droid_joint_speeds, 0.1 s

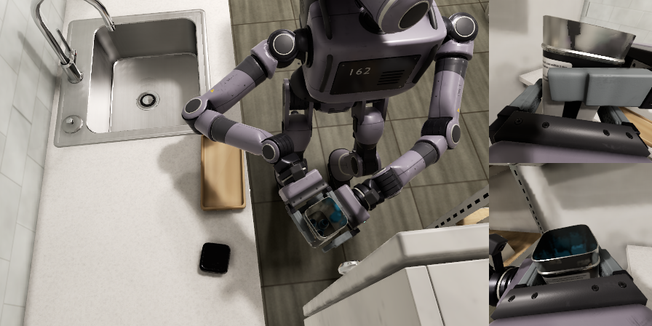R joints 64 59 -46 114 -127 45 31, 577 -227 216, 88 42 -24, 43 -90 0, 78. L joints 67 -13 -53 60 -116 27 -13, 566 -244 166, 42 -90 -11, -90 -43 6, 94. Torso joints 337. Camera 799 -415 1063, -43 2 -90, 10 99 -2

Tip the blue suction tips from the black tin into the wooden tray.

[0.00, 0.00, 0.00, 0.00, 0.00, 0.00, 0.00, 0.28, -0.01, 0.03, 0.00, 0.02, 0.02, 0.01, -0.02, 0.00, 0.000]
